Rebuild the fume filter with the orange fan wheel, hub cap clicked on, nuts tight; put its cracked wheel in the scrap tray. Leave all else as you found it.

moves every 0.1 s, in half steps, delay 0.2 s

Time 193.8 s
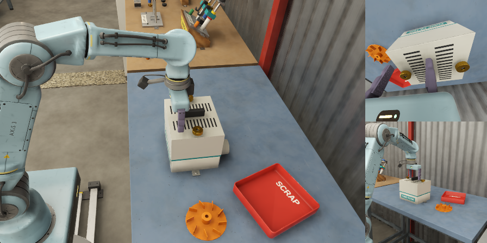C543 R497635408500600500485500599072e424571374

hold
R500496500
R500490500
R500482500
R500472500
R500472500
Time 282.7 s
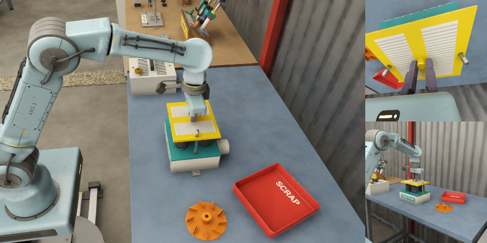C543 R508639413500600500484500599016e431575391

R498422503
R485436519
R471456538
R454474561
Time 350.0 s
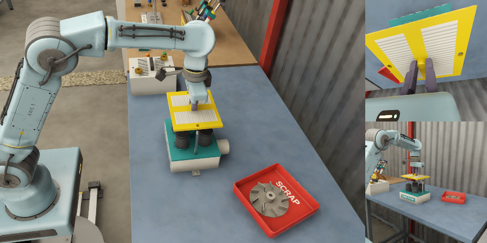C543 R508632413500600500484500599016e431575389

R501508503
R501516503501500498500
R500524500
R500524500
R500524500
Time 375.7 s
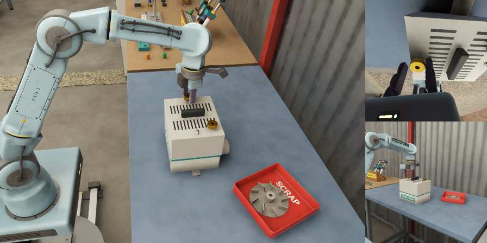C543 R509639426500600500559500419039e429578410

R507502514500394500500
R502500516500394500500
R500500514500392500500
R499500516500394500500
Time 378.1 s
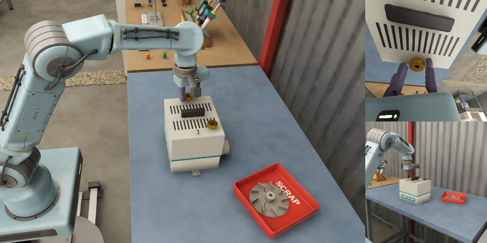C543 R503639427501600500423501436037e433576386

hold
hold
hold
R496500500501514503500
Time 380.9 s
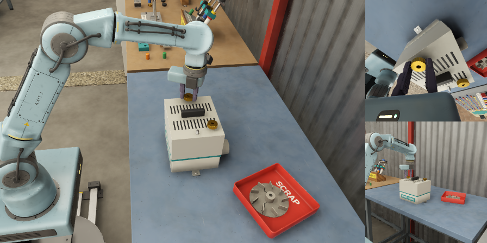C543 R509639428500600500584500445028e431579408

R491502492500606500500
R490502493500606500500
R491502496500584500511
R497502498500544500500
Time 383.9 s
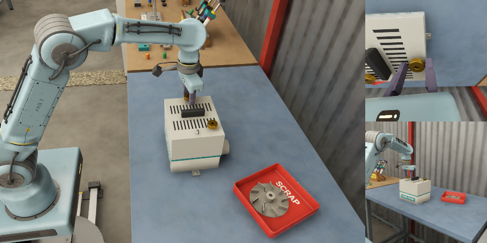C543 R503639433500600500448500585039e432577397

R492498487500396500500
R494500487500398500500
R498502484500400500500
R499500483500400500500
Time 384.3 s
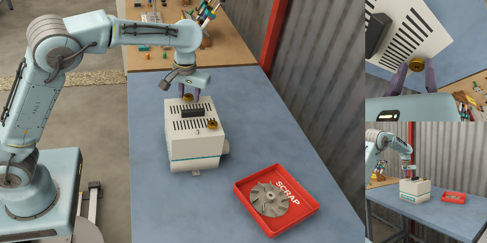C543 R502639430500600500401500514039e431576392

R503500485500400500500
R508500488501400498500e513506473
R508500491503412499461
R507500493500448500500
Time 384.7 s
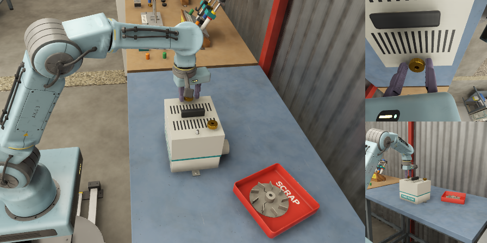C543 R502639427501600500418501443039e433576387

R504500498500482500500
hold
R496500500
hold
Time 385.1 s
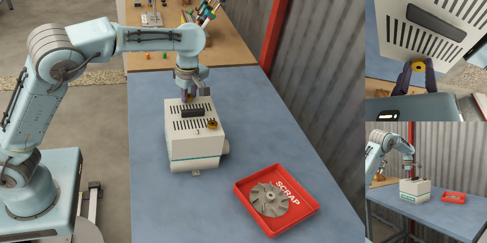C543 R504639427501600500428501430028e434577385

R494500501499512502500
R492500505499548502500
R492500509499586502500
R494500513499602502500
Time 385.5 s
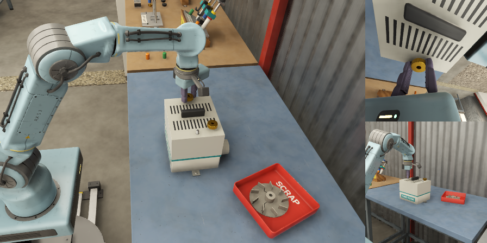C543 R503639427501600500418501443028e434577386

R496500514499604502500
R499500513501602503500
R501500513501604503500
R504500512501602503500
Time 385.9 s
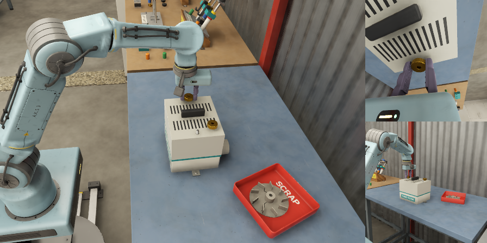C543 R502639430501600500401501516028e432576391

R507500512501600503500
R510500511502602501500
R511500509502602501500
R513500506502604501500
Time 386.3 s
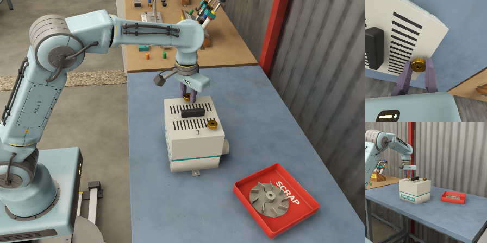C543 R504639432501600500442501581028e432576396

R514500504502606501500
R514500500502606501500
R514500497502608501500
R513500494502608501500
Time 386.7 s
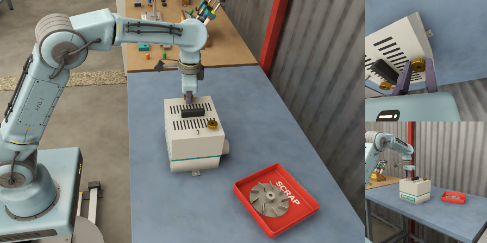C543 R507639433500600500528500596028e432578400

R513500492502606501500
R511500490502608501500
R508500488500606500500
R506500487500606500500
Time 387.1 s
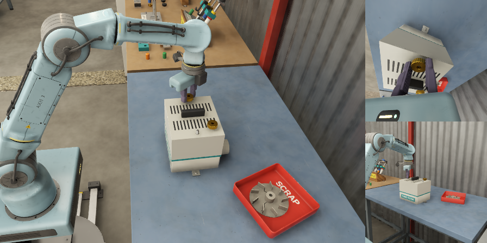C543 R509639432500600500585500553028e433579404

R503500485500608500500
R500500486500604500500
R497500486500606500500e491498506
R494500487500606500500
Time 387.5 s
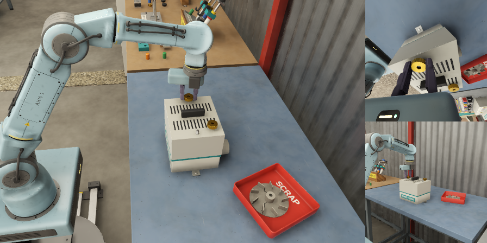C543 R509639429500600500594500466028e431579408

R492500487500608500500
R490500489500608500500
R488500492500606500500
R489500495500590500511
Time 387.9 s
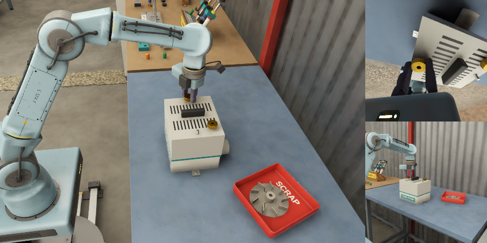C543 R508639427500600500549500413028e429578410

R493500496500548500500
R497500498500514500500
R500500500
hold
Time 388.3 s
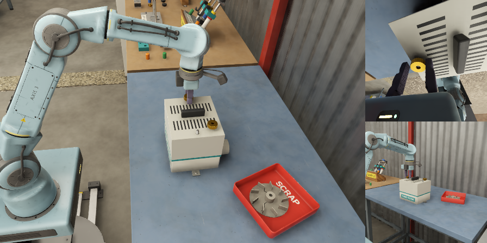C543 R506639426500600500508500400039e426578413

hold
R507500500500454500500
R514500500500408500500
R515500503500392500500
R511500509500394500500
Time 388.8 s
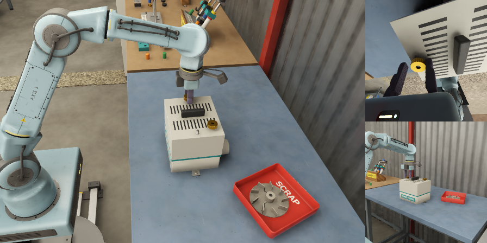C543 R507639426500600500532500405039e428578411

R510500514500392500500
R507502514500392500500
R505500515500394500500
R502500516500394500500
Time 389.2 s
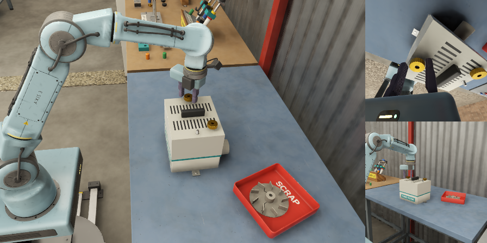C543 R510640428501600500595500468039e432579407

R497500515500394500500
R493500515500392500500
R490498515500388500500
R490500512500392500500
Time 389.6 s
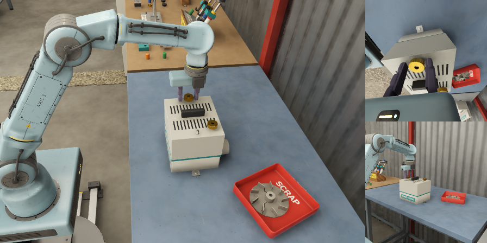C543 R510640431500600500592500538039e433579404

R486500510500394500500
R484500506500392500500
R483500504500392500500
R484500499500394500500
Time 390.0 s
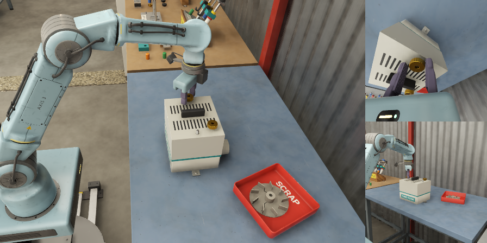C543 R507639434500600500534500594039e433578401

R483500496501394498500
R485500493501394498500
R488500490500398500500
R490500489500400500500
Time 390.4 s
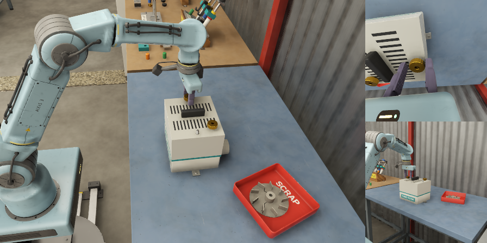C543 R503640433500600500446500584039e432577396

R492500487500400500500
R494500487500400500500
R498500484501398498500
R501500484501398498500
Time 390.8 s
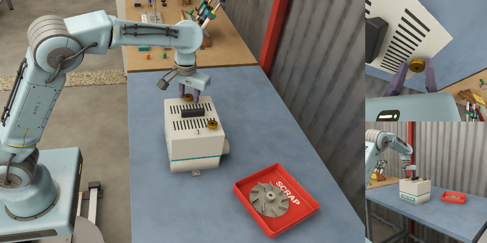C543 R502640431500600500405500531039e431576392

R504498486500398500500
R508500488500400500500e516506475
R508500491500416500461
R504500493500452500500
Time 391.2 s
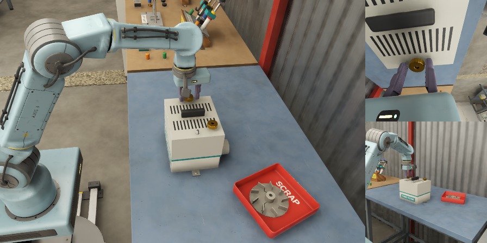C543 R502639428500600500415500448039e433576386

hold
hold
R497500498
hold
